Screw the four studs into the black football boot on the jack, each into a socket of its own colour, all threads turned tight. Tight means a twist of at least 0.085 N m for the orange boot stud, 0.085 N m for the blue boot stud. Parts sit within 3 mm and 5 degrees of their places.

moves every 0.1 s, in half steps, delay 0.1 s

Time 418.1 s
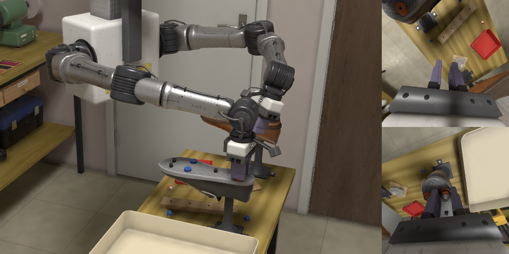C525 R541699610501600499476500403023e463646636 L555687656468593484456500590018e564639745

R500502500498390501500e498502499
R500502500498390501500
R500498500500388500500
R500500500501388502500
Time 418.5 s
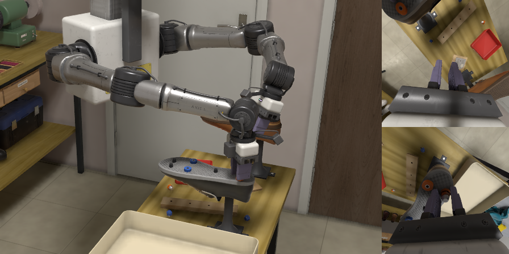C525 R541699610501600500556499417023e463647636 L555687656468593484456500590018e564639745

R500500500498390501500e502502499
R500500500498390501500
R500500500500390500500
R500500500501390502500e503502503
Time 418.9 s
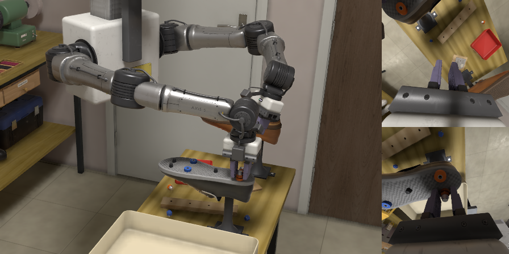C525 R541699610501600500599499486023e463648636 L555686656468593484456500590018e564639745

R500500500498392501500
R500498500500412500500
R498502501500436500476
R500500500500464500500
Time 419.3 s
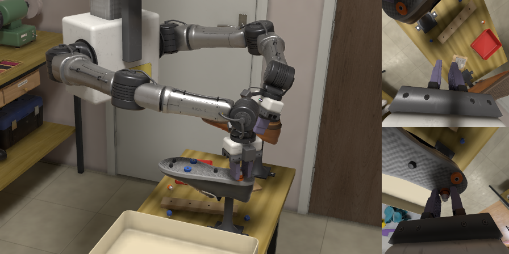C525 R541699610500600500587500550023e463649636 L555686656468593484456500590018e564639745

R500500500500486500500
R500500500500496500500
hold
hold
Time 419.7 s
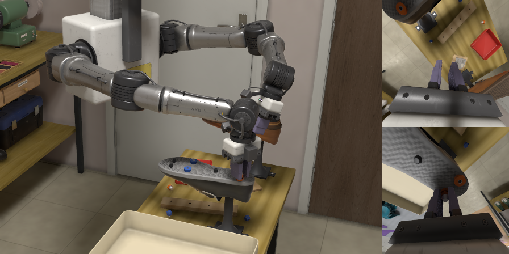C525 R540699610500600500583500555014e463649636 L555687656468593484456500590018e564639745

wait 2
R502500499500546500500e503496503
R502500499500592500500
R502500499500610500500e499492502
R502500499499612498500
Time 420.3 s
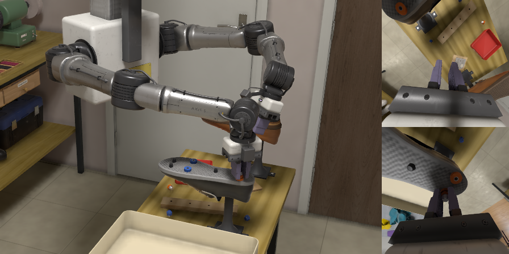C525 R540699610500600500599500515014e463648636 L554687656468593484456500590018e564638745

R502500499499612498500
R502500499501610498500e498496501
R502500499501610498500
R502500499500610500500
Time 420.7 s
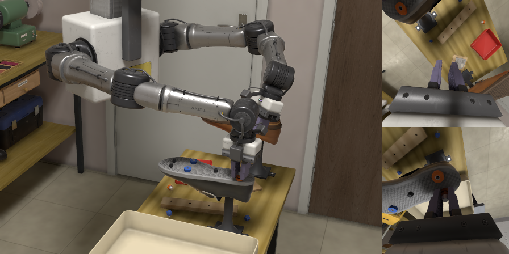C525 R540699610501600500577499437014e463647636 L554687656468593484456500590018e564639745

R502500499499610498500e500492500
R502500499499612498500
R502500499501612498500
R502500499501610498500e501490502
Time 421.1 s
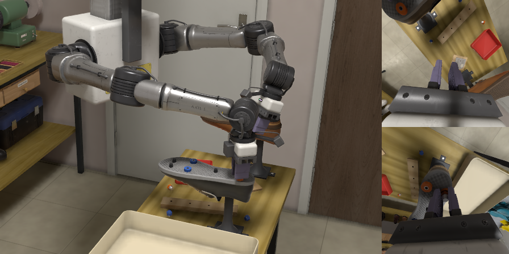C525 R540699610501600499505499400014e463646636 L554687656468593484456500590018e564639745

R502500499499610498500
R502500499500612500500
R502500499501612498500
R502500499499610498500e501490504
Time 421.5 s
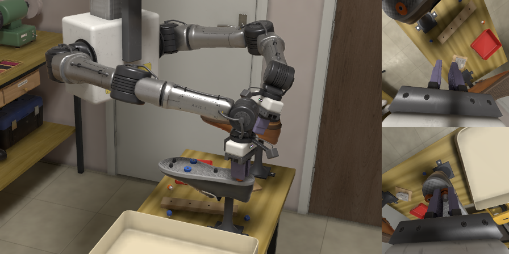C525 R540699610500600499429499430014e463645637 L554687656468593484456500590018e564639745

R502500499499610498500
R502500499499610498500
R502500499501610498500
R502500499501612498500e501492504
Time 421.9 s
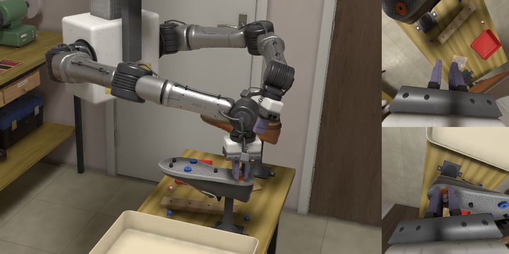C525 R540699610500600498400500505014e464644637 L554687656468593484456500590018e564639745

R502500499499612498500
R502498499499610498500
R502498499499610498500
R502498499499608498500e503492503
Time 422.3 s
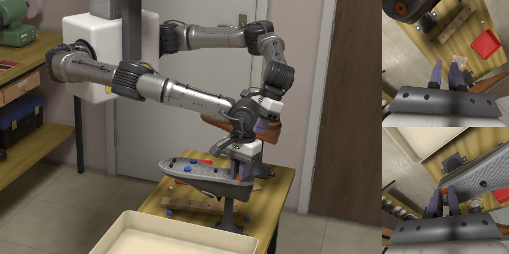C525 R540699610500600499437501577014e465642638 L554687656468593484456500590018e564639745

R502498499499590498500
R502498499499566498510
R502498499499536498509
hold
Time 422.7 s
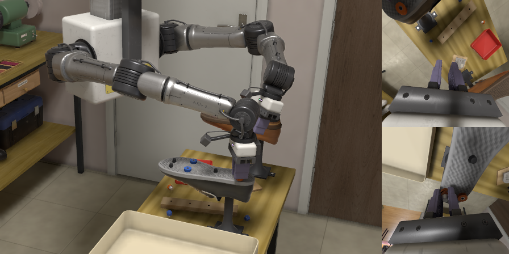C525 R540699610499600499491501600015e465642639 L555687656468593484456500590018e564639745

R500500500
R498502501500492500500
R498502501501454502500
R500500500501412502500e502502501
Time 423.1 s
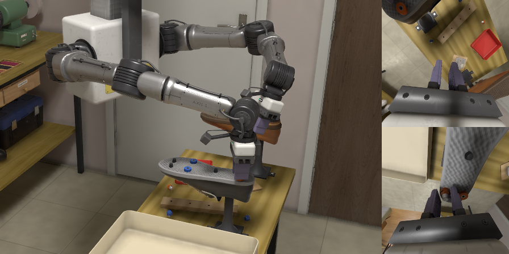C525 R541699610500600499487501599023e465642638 L555687656468593484456500590018e564639745

R502500499500392500500
R502498499500390500500
R498502501500390500500
R498500501500390500500e498502494
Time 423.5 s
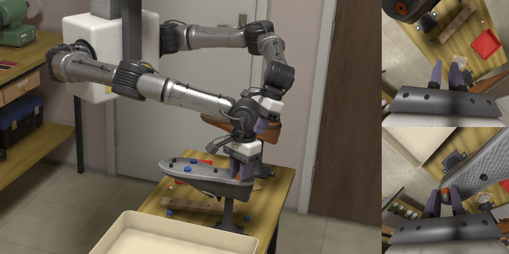C525 R541699610500600499420501560023e464643637 L555687656468593484456500590018e564639745

R499500498499390502500
R502500499498388501500
R500502500500388500500e495506495
R500500500501390502500
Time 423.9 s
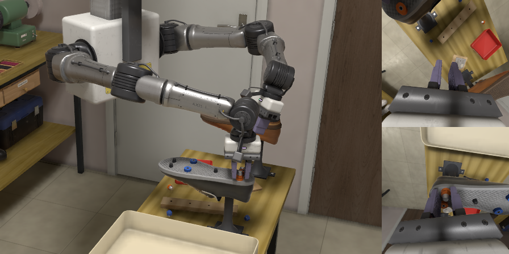C525 R541699610501600499402501481023e463644637 L555686656468593484456500590018e564639745

R500498500499390502500
R501500502500390500500e497502497
R500500500500390500500
R500500500498388501500
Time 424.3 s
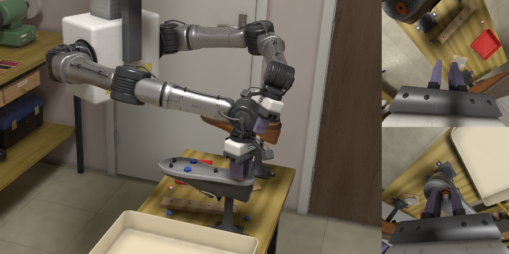C525 R541699610501600499448500415023e463645636 L555686656468593484456500590018e564639745

R500502500499390502500
R500500500501390502500e505502503
R500500500500390500500
R500498500500390500500
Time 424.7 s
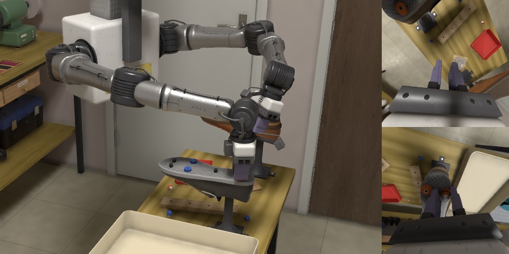C525 R541699610501600500518499402023e463646636 L555687656468593484456500590018e564639745

R500502500498388501500
R500500500498388501500e502502499
R500500500501390502500
R500500500501390502500
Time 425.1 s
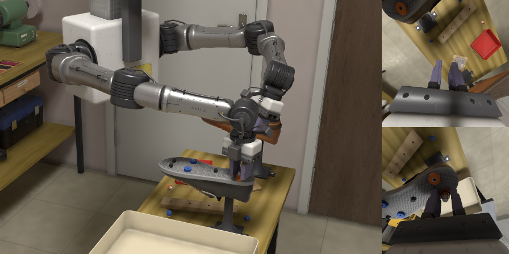C525 R541699610501600500590499457023e463648636 L555687656468593484456500590018e564639745

R500500500500390500500e500502500
R500500500500392500500
R500500500498412501500
R500502500498436501476
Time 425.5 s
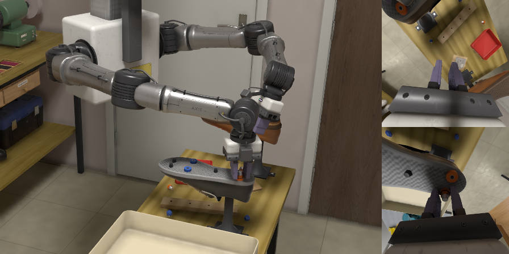C525 R541699610500600500594500535023e463649636 L555687656468593484456500590018e564639745

R500500500500464500500
R500498500500486500500
R500498500500496500500
hold
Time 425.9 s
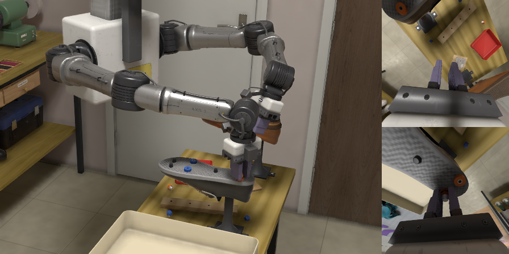C525 R540699610500600499583500556015e463649636 L554687656468593484456500590018e564639745

hold
hold
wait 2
R500498500500544500500e498494501
R502498499500588500500
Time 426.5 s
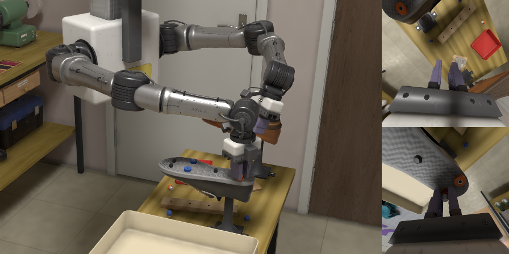C525 R540699610500600500585500552014e463649636 L555687656468593484456500590018e564639745

R502498499501604498500e500492500
R502498499501604498500
R502498499500604500500
R502498499499604498500
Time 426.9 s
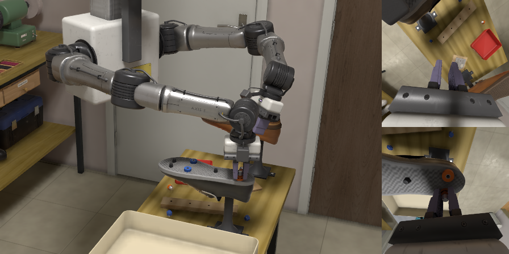C525 R540699610500600500598500478014e463648636 L554687656468593484456500590018e564639745

R502498499499604498500e496490499
R502498499500604500500
R502498499501606498500
R502498499499606498500e500492500
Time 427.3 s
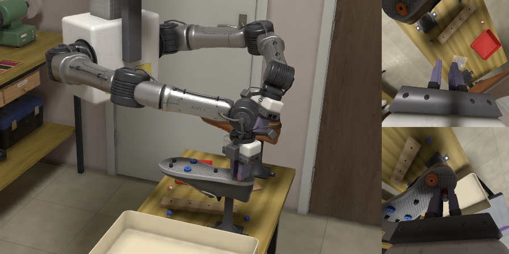C525 R540699610500600499553499416014e463647636 L554687656468593484456500590018e564639745

R502498499500604500500
R502498499501604498500
R502498499499604498500
R502498499499604498500e501490502
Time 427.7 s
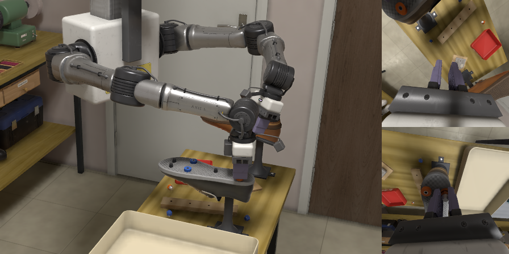C525 R540699610501600499478499403014e463646636 L554687656468593484456500590018e564639745

R502498499501606498500
R502498499501606498500
R502498499501604498500e501492502
R502498499499604498500
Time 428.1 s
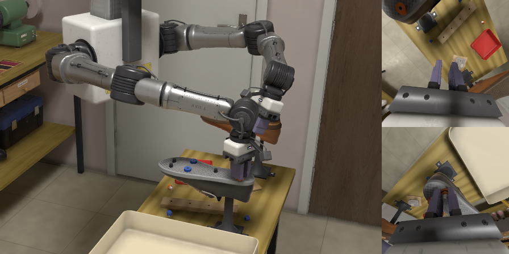C525 R540699610500600499415500447014e463644637 L554687656468593484456500590018e564639745

R502498499499604498500
R502498499501602498500e503492503
R502498499499588498500
R502498499499572498500
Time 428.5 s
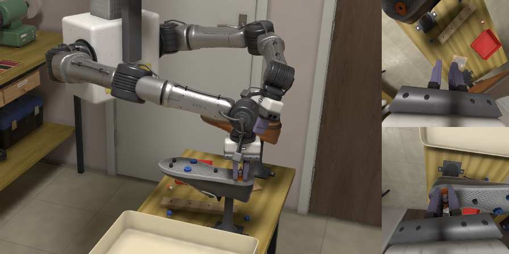C525 R540699610500600499401500512014e464643637 L554687656468593484456500590018e564639745

R502498499499554498500
R502498499499538498500
R502498499500522500500
hold
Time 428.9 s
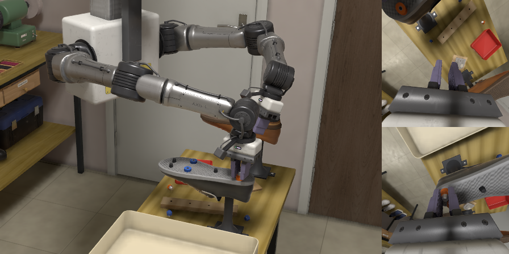C525 R541699610500600498415501552015e464643638 L555687656468593484456500590018e564639745

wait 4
R501496498
hold
hold
hold
R501496498499502498510 L502500499500500500506
R501496498499502498508
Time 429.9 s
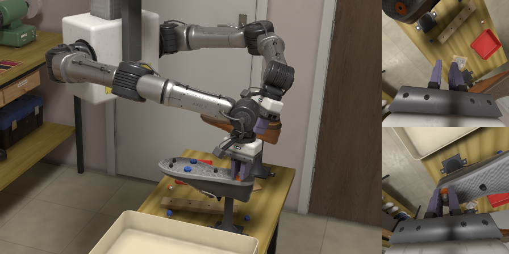C525 R541699610500600499415501553015e464643638 L555687656468593484456500590018e564639745

hold
hold
hold
L498500501
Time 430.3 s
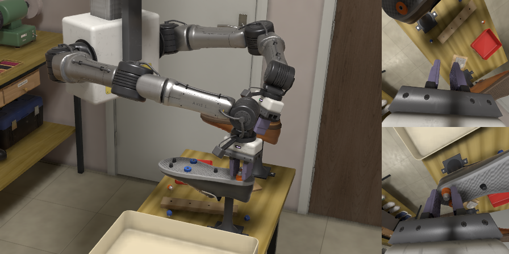C525 R541699609500600498416501554023e464643638 L555687656468593484456500590024e564639745

R501494502 L499508498499498498500
R500480500 L498520492501496496500
R498468501505500497500 L496544486501492489500
R494462502515500488500 L497570480502488483500
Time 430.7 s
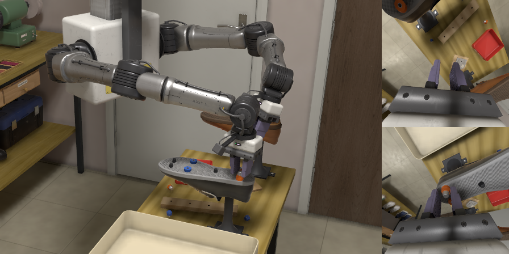C525 R541695610501600500416501554023e463641637 L555691655472595484453502588024e564640744

R485466504521500480500 L495588474503484479500e483516469
R477470506524500475500 L494596471502482477500e478518465
R472476510526500474504e427488453 L495598472500482477500e477526461
R468482513527500476500 L497600474500482477500e473530460
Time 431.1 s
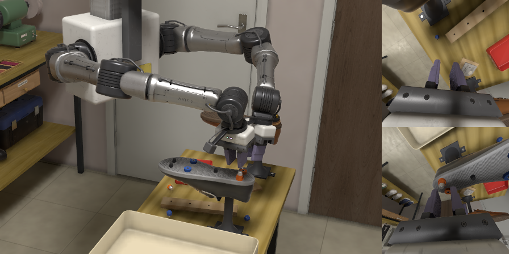C525 R537689611516598515416506555023e454639631 L554709650488598483444508583024e561644738

R464486514527500476500 L499596473500482475500
R464492514527500476500 L498596471498482476500
R466494511525498477500 L500588475498482478500
R472496512521498480500 L501576481499484480500
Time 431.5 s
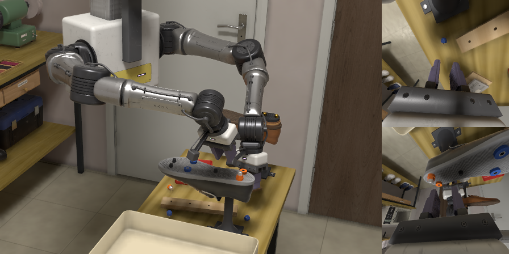C525 R530686614533588533418510556027e438640622 L553731644507598482436519574024e554652729

R480496510517500485500 L505556486498488486500
R487498506510500491500 L504536491497494490500
R492500502505500495500 L505518495498496494500e487504489
L501508498
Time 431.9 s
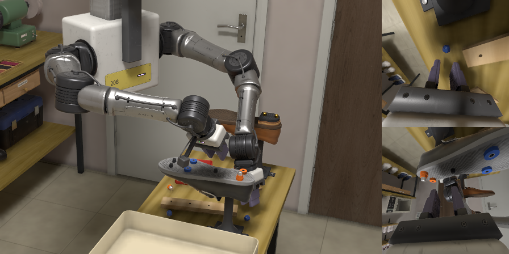C525 R525685615542581542419512557027e427644617 L554742641519597482432526569024e547659722

R500500500502500499500
hold
hold
hold
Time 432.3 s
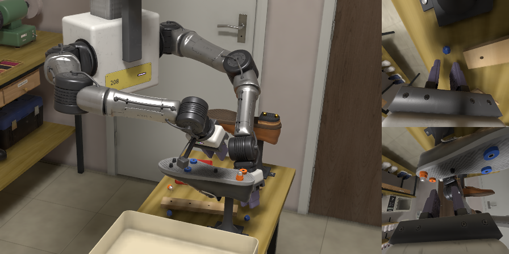C525 R525685615542580543419512557027e427644617 L554742641519596482432526569024e547659722

hold
R500500500
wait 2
L502508499500502500490
L505516497
L507524494500502500500
L506528492
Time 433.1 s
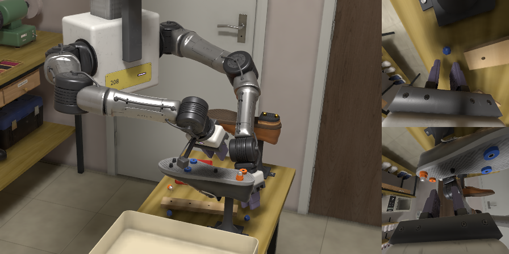C525 R525686615542580543419512557027e427644617 L555744640519596481433526569024e546663721

L504530493
L505526495
L503516497
hold
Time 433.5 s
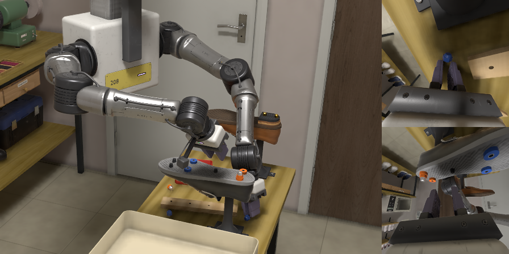C525 R525686615542580543419512557027e427644617 L556750639518597481433526570014e544668720

hold
L500498500500500500486
hold
L500500500
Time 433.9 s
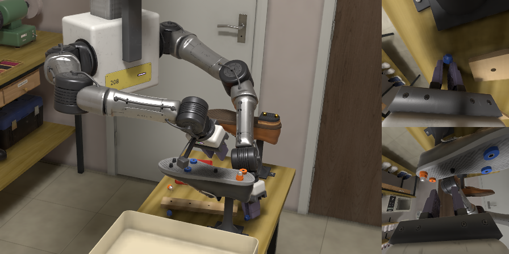C525 R525685615542580543419512557027e427644617 L556750639518596481433526570014e544668720

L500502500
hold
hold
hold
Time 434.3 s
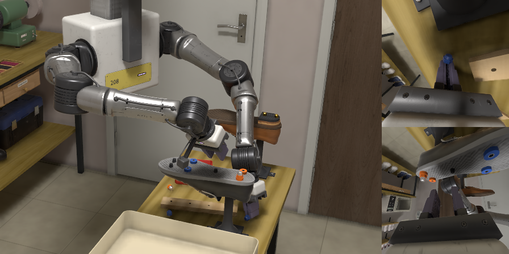C525 R525685615542580543419512557027e427644617 L556750639518596481433526570003e544668720

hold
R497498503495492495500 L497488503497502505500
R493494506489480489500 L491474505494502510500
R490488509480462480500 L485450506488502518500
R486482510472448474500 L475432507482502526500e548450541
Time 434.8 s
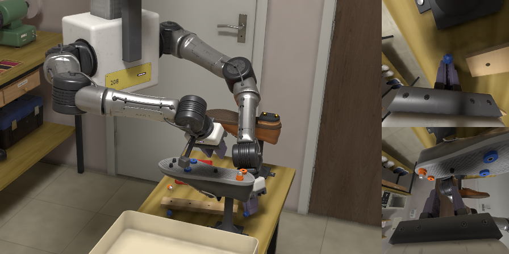C525 R524684617542580542412524542027e425645617 L554745640511597476432525569004e549664724

R485480512467440470500 L469420506481502528500
R483480513466438468500e480500495 L460416507481504530500
R481480513466436468500e482494496 L456416506480504532500
R483478515466436468500 L456416506480504532500
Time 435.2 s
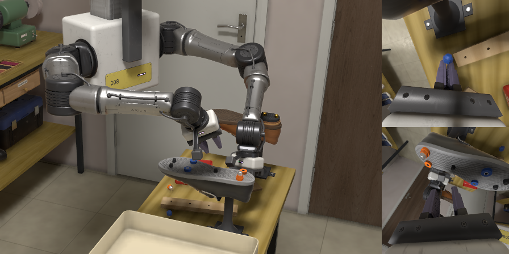C525 R520680619542581541413549491027e421645616 L546727641490592462429520567003e559655734

R483480515466436468500 L455418502482504532500
R484484519467436470500 L452418500482504534500e523494533
R485486523467434470500 L449420495482504534500e518500528
R486490525468434467500 L448422491482504532500e514506521
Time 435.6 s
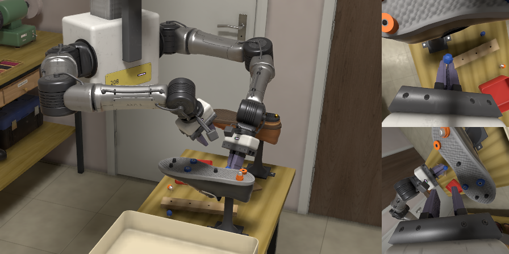C525 R517676623541581541444558441027e417645615 L535709641468581451427511567003e564653742

R486496526469436469500 L445426490482506532500e510514514
R489494528469438469500 L446426485484504531500e506512507
R494502522472444472500 L452438484485504529500e500516500
R497502519477454477500 L460446484488504524500
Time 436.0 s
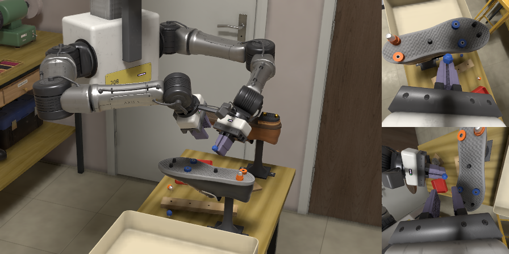C525 R515675629541581541491548413027e415648614 L524693638449565443427503569003e565655744

R499504513484468486500 L472464489492504517500
R500504506490482492500 L483480492494502510500
R501504504497492495500 L493492496
R501502502499498498500 L498498499
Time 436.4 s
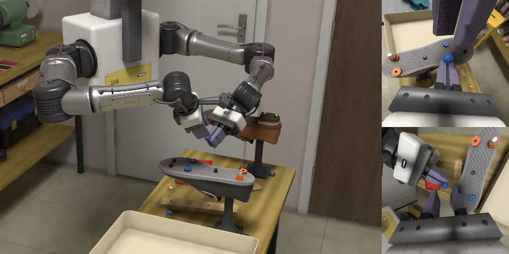C525 R515676631540582541509541409027e415649614 L520688636443558441428500570003e565657743

hold
hold
R503506503498496499500
R508514508495490497500
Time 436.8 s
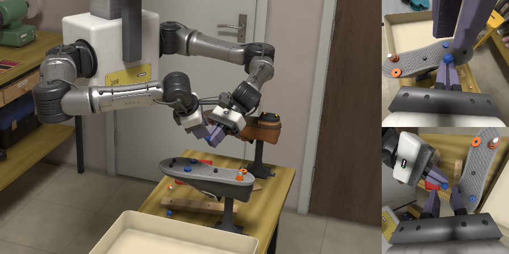C525 R515676631541582541511540409027e415650614 L520688636443558441428500570003e565657743

R512522513495490495500
R512526513497490495500
R512524513497494497500
R511520510
